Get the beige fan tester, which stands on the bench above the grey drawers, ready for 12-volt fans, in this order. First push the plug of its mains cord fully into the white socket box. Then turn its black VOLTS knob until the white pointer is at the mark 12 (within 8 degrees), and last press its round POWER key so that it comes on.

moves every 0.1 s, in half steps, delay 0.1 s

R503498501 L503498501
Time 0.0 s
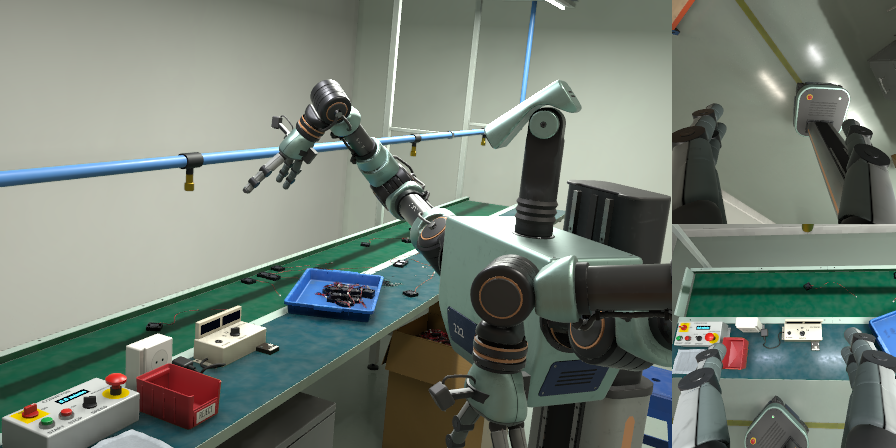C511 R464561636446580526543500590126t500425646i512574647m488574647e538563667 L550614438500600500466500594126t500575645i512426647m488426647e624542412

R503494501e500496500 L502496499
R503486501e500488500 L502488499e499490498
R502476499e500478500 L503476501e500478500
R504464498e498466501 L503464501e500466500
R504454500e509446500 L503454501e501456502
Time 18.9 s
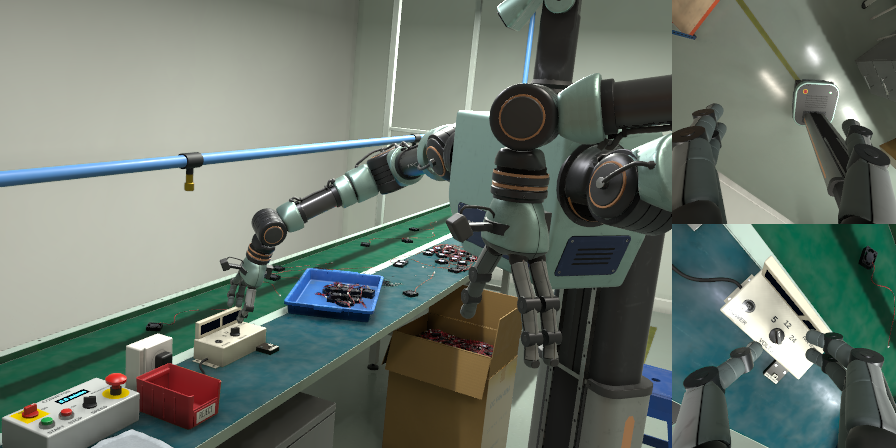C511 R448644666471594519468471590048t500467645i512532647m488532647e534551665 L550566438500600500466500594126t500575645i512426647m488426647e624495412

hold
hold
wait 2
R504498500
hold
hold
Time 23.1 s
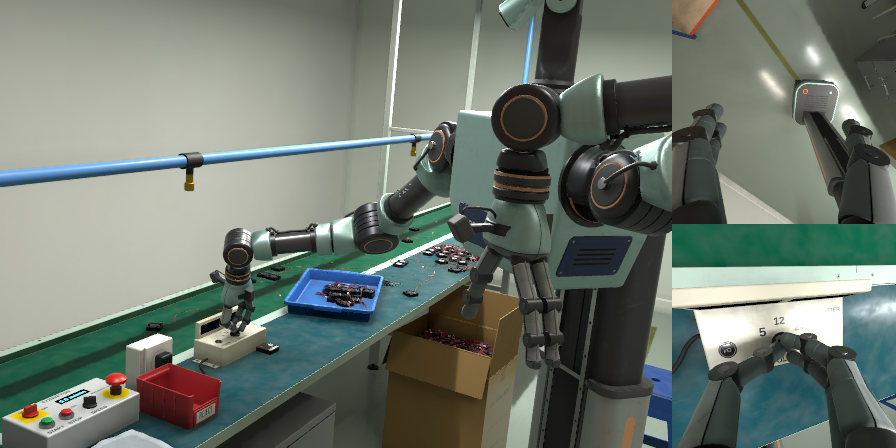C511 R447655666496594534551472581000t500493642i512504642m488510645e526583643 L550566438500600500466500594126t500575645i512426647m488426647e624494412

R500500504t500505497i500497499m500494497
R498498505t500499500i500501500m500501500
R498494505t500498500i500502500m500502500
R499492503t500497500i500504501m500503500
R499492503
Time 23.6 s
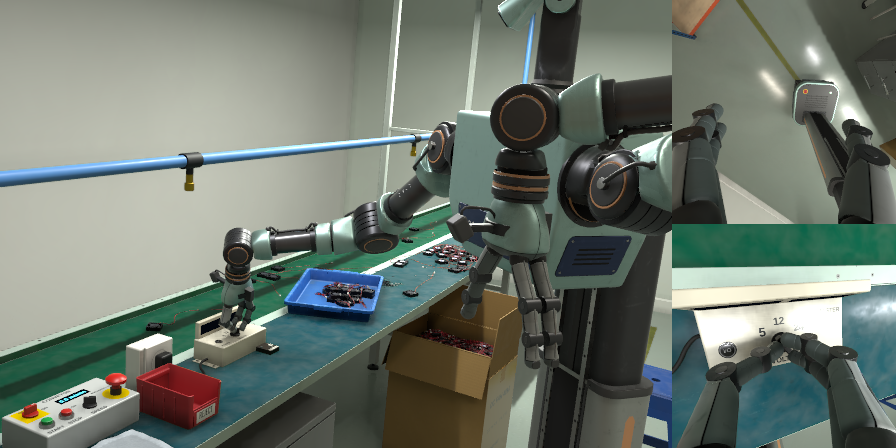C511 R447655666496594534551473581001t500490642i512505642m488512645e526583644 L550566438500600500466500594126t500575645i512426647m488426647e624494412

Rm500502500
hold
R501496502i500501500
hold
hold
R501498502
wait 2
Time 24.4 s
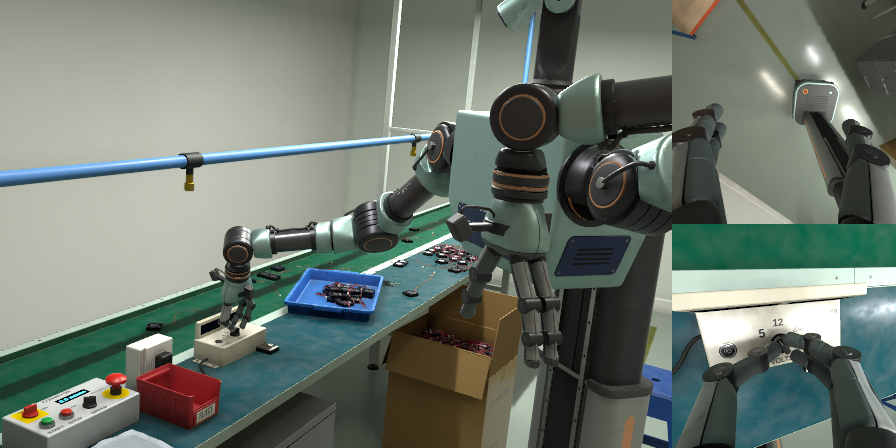C511 R446654667496594534551473582006t500488642i512509643m488514645e526582644 L550566438500600500466500594126t500575645i512426647m488426647e624495412

R501502502t500494503i500504504m500499501
R501506502i500503504m500498501
R501506502t500494503i500502503m500503501
R502506499i500497501
R501502497500508500500i500495500
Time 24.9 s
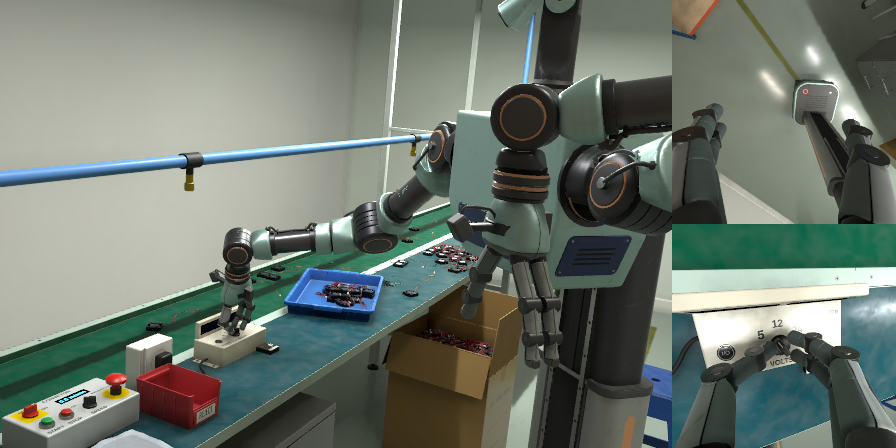C511 R446655667496594534551472582014t500483645i512512646m488515646e526582643 L550566438500600500466500594126t500575645i512426647m488426647e624495412

R502500499500516500500i500495500
R502498499500524500500i500495500
R500498500500532500500t500506498i500496498m500496499
R498500501500534500500t500518492i500488494m500486495
R500500500500534500500t500528486i500481489m500478491
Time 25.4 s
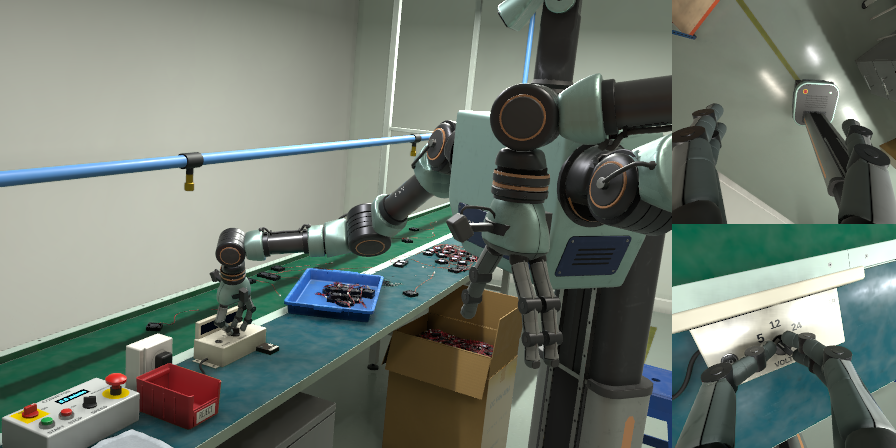C511 R446656667503594534567473569009t500484645i512505646m488516646e522583640 L550566438500600500466500594126t500575645i512426647m488426647e624495412

R501496502500534500500t500520491i500486493m500484494
R501496502500532500500m500485494
R501496502500526500500
R503496501501520502500
R503496501503512501500
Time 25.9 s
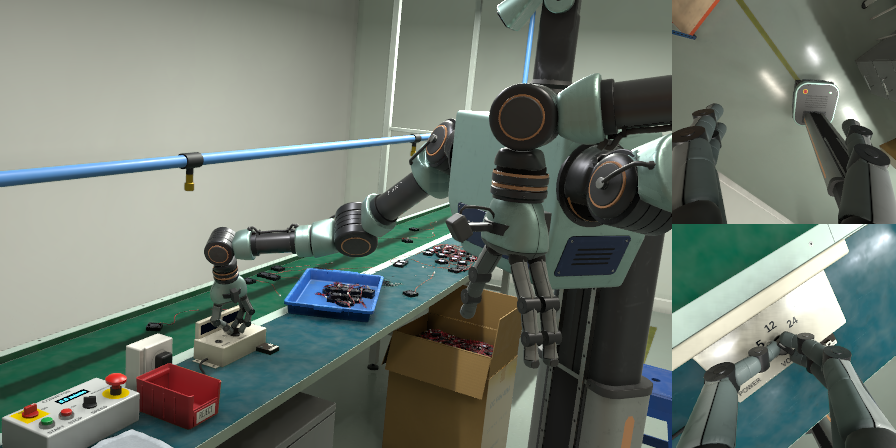C511 R446656667512594531583473548004t500487644i512504645m488514646e515582635 L550566438500600500466500594126t500575645i512426647m488426647e624495412

R503496501502504499500
hold
hold
R503496501500508500500t500519490m500485493
R503496501500518500500t500518491m500485494
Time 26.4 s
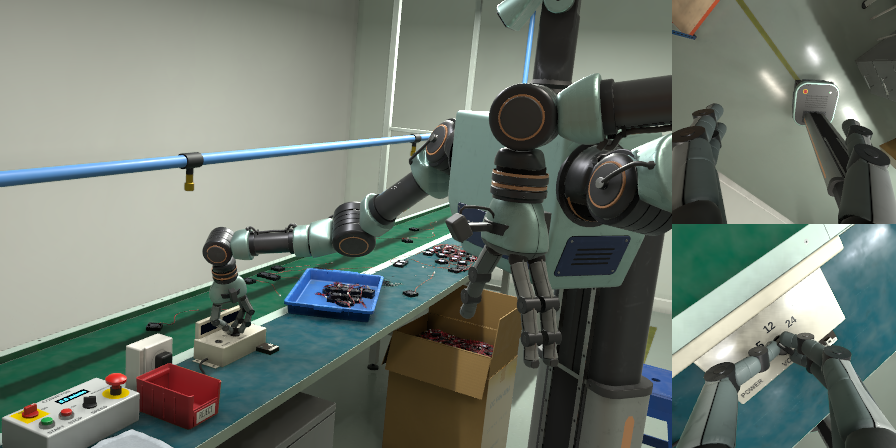C511 R446656667514594531585473545004t500487644i512503645m488513646e514582634 L550566438500600500466500594126t500575645i512426647m488426647e624495412

R501496502500526500500t500521489i500485492m500483493
R501496502500528500500t500524486i500483490m500481491
R503496501502524499500t500521489i500485492m500483493
R503496501502518499500t500524487i500483490m500481491
R504496503500510500500t500526485i500481489m500478490
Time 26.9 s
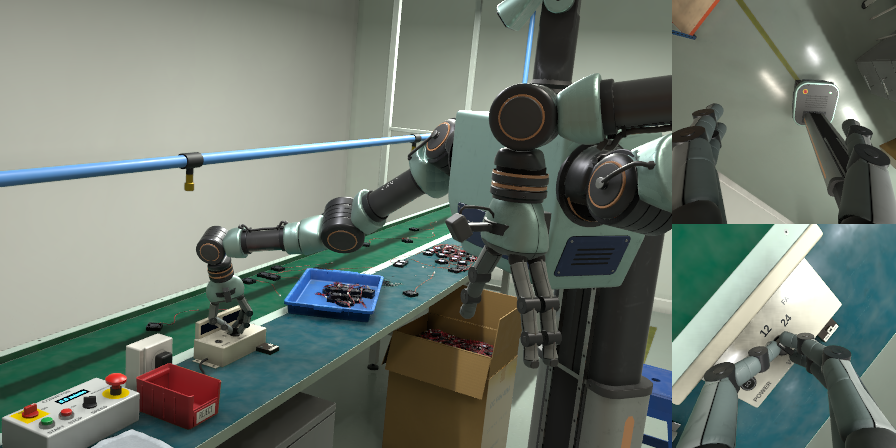C511 R445656667520594527593473525004t500487644i512503645m488513645e508579630 L550566438500600500466500594126t500575645i512426647m488426647e624495412

Rt500521488i500485491m500482492
Rt500521489i500485492m500483492
Rt500524487i500483491m500481491
Rt500519490i500486493m500484493
R503494501t500507497i500495498m500494498
Rt500499500i500501500m500501500
R503492501t500498500i500502500m500502500
R503488501t500497500i500504500m500503500
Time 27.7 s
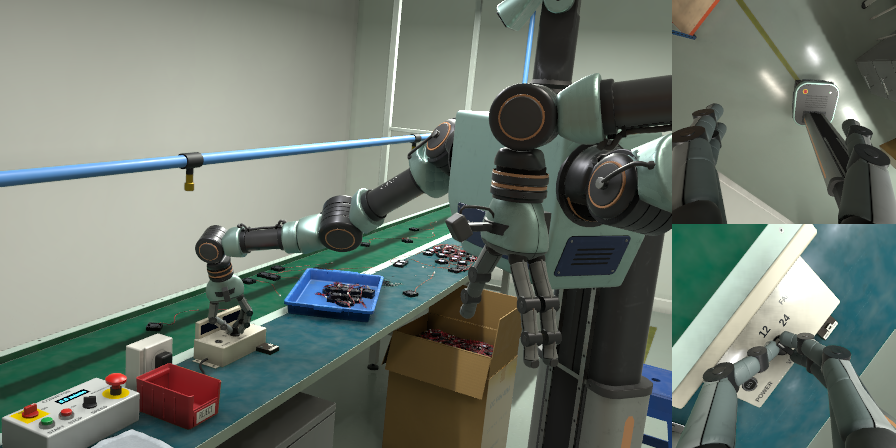C511 R446656667521594526594473522007t500485644i512504646m488514646e507579630 L550566438500600500466500594126t500575645i512426647m488426647e624495412

R502476499m500503500
R498466496502496504500
R489474483504488512500m500500499
R479484470505478520500i500509500m500499500
R475494463507474523500t500499501i500510501m500500501
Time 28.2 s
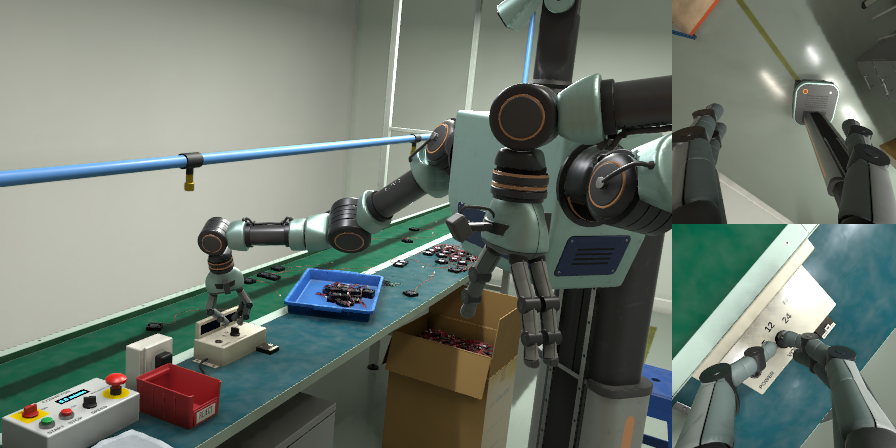C511 R443650665513595530594478527012t500483644i512508645m488517645e512580634 L550566438500600500466500594126t500575645i512426647m488426647e624495412

R474498461506474526500t500498501m500501501
R472502462506472526500i500505501
R474506466505472524500
R479506470505478520500
R485504478504486516500
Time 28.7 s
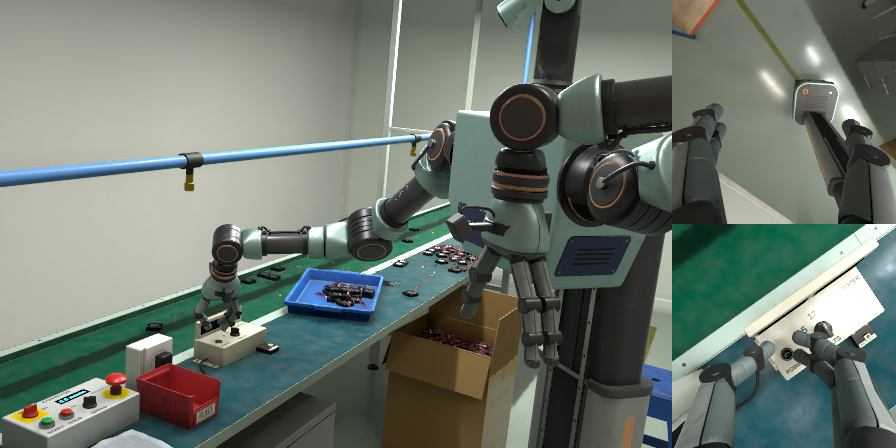C511 R435651655484592535587496550019t500482645i512517646m488517646e523586638 L550566438500600500466500594126t500575645i512426647m488426647e624495412

R492500488503492510500
hold
hold
hold
R504512503499500498500
R504522503
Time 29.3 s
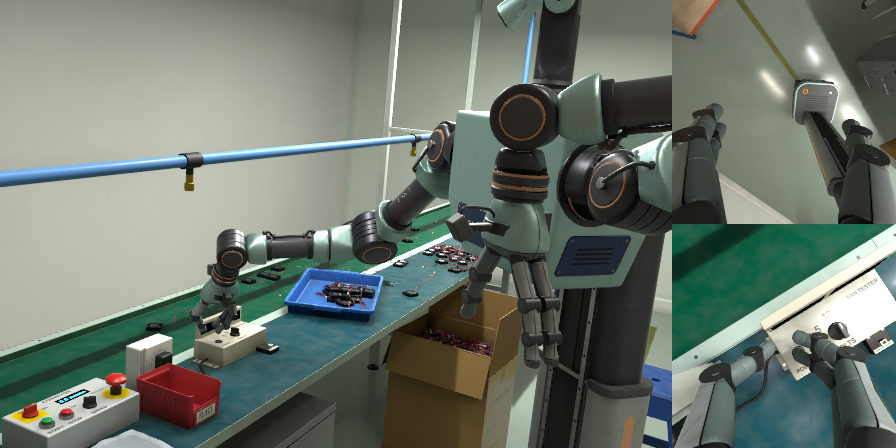C511 R433651653477590536584500554019t500481645i512517646m488517646e526587638 L550566438500600500466500594126t500575645i512426647m488426647e624495412

R502524499
R502520499
R503518501
R503520501
R502520499
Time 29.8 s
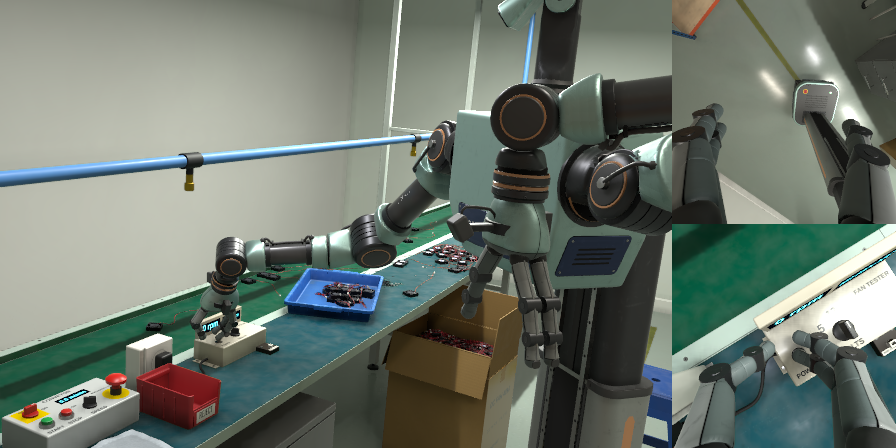C511 R433656653477591536584500554019t500481645i512517646m488517645e525589636 L550566438500600500466500594126t500575645i512426647m488426647e624495412

Rm500502502
Rm500503503
hold
R502516499t500494500i500506500m500509504
R502500499t500486500i500514500m500519503
